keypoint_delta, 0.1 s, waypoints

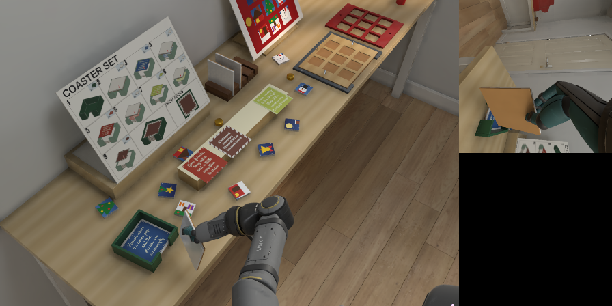R -82 919 544, -48 74 48, -85 -24 -47, 1, tips 12 31 104, 18 44 106, 2 45 105. Base. Camera 1094, 0 76 65, 100 0 0

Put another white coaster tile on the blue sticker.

R453517512505491515511487528t504528486i498479489m501491495 B500500500
